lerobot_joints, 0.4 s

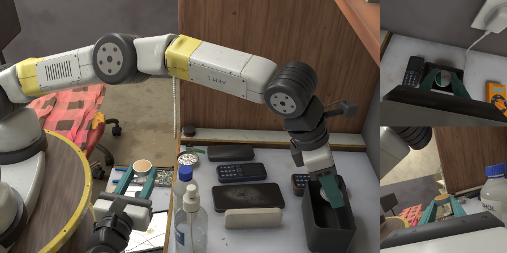R joints -87 -74 -111 141 25 28 48, 431 -84 203, 33 94 0, 94 -33 0, 40. L joints -26 66 19 32 143 -64 28, 817 -222 243, 45 -10 -89, -20 -98 0, 45. Camera 468 -764 834, 8 80 -60, 99 -10 0
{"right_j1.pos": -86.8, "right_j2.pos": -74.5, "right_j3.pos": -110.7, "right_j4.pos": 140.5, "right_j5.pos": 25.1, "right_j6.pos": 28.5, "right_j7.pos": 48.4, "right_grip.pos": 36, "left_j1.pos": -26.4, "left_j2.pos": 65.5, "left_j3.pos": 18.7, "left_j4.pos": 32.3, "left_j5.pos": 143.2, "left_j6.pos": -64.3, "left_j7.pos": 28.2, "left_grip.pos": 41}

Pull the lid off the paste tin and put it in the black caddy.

{"right_j1.pos": -86.8, "right_j2.pos": -74.5, "right_j3.pos": -110.7, "right_j4.pos": 140.5, "right_j5.pos": 25.1, "right_j6.pos": 28.5, "right_j7.pos": 48.4, "right_grip.pos": 27, "left_j1.pos": -26.9, "left_j2.pos": 70.3, "left_j3.pos": 18.9, "left_j4.pos": 26.4, "left_j5.pos": 142.6, "left_j6.pos": -65.3, "left_j7.pos": 27.0, "left_grip.pos": 32}
